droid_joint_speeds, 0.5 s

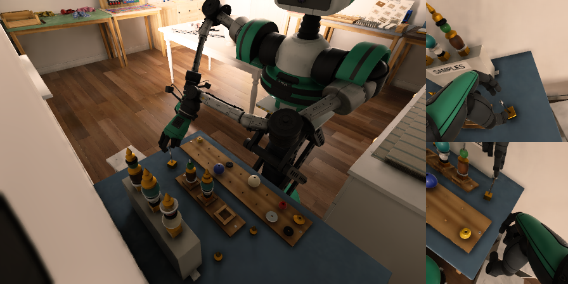R joints 31 111 -70 133 54 -10 46, 313 -331 75, -4 21 -98, 99 17 -1, 26, tips 16 18 106, 16 76 108, 7 43 74, -10 40 66, -21 39 60. L joints 70 -11 -81 71 25 -86 105, 497 -212 134, 9 -27 -96, -94 -34 1, 44, tips 15 -17 124, 24 -76 125, 6 -76 125, -9 -40 66, -21 -39 59. Torso joints 294. Base. Camera 797 381 702, -50 -56 -66, -75 66 1

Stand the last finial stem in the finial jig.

[0.00, 0.01, 0.01, 0.01, 0.01, 0.00, 0.00, 0.73, 0.000, 0.000, 0.000, 0.000, 0.000, 0.000, 0.000, 0.000, 0.000, 0.000, 0.000, 0.000, 0.000, 0.000, 0.000, -0.16, -0.08, -0.30, -0.35, -0.07, 0.36, 0.19, 0.58, 0.000, -0.006, 0.000, 0.000, 0.007, 0.000, 0.000, 0.004, 0.000, 0.000, 0.000, 0.000, 0.000, 0.000, 0.000, -0.002, 0.000, 0.000, 0.000]
